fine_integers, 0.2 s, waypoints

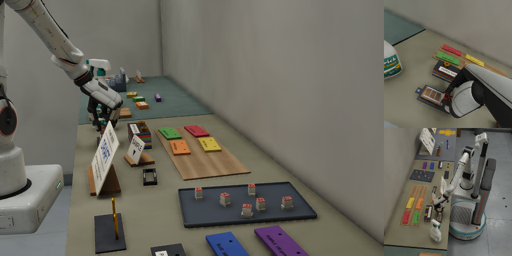R 262 499 71, -17 20 -96, 98 14 -15, 4, tips 21 49 176, 22 85 177, 10 64 89, -15 61 79, -31 59 72. Base. Camera 518 -1075 464, 4 97 -25, 100 -5 -3
26217,49874,7060,-19059,-21517,-548,362,2148,4945,17573,2223,8478,17740,969,6397,8919,-1464,6104,7936,-3112,5930,7197,0,0,0

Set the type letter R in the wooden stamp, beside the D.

26420,49820,6420,-19202,-21673,-545,0,2247,6073,17291,2465,7268,17373,963,6413,8934,-1500,6153,7900,-3042,5922,7194,-14,17,0
